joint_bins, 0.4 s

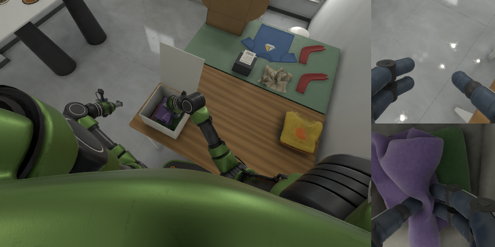R joints -40 1 112 25 -69 149, 408 128 106, 7 18 -98, -32 -93 -20, 7, tips 0 -20 144, 12 4 147, -12 4 146. L joints 55 -10 124 50 -104 46, 409 458 135, 63 27 -73, 22 -96 -17, 40, tips 0 29 146, 12 -28 146, -12 -28 147. Torso joints 621. Base. Camera 87 10 821, 35 5 -93, 15 -99 0

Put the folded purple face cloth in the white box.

120 145 120 105 94 143 32 128 100 142 128 163 140 128 161 139 128 128 128 128 128 128 81 128 128 128 128 128 128 128 128 128 128 128 128 128
